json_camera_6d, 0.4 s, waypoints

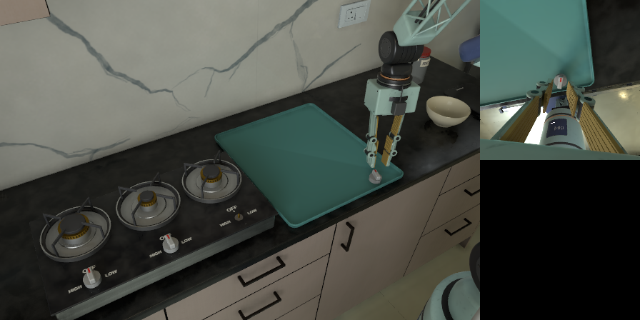R 423 -7 1237, 1 85 52, 99 -9 12, 35. Camera 1737, -1 -76 -65
{"arm": {"position": [0.423, -0.007, 1.237], "rotation": [-0.146, -0.515, 0.844, 0.989, -0.089, 0.117], "gripper": 0.035}}

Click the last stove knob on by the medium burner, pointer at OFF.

{"arm": {"position": [0.424, 0.028, 1.260], "rotation": [-0.157, -0.518, 0.841, 0.987, -0.106, 0.118], "gripper": 0.035}}
